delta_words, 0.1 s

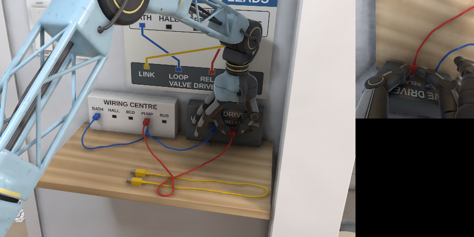R 155 554 1071, -1 99 10, -100 -1 0, 11, tips 0 -21 176, 30 95 175, 0 12 178, -30 102 173. Camera 626, 0 44 90, 100 -1 0

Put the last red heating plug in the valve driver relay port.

R right 2 up 1 away 5 tipaway 0 close 10t500510496i500500500m500485494r500500500
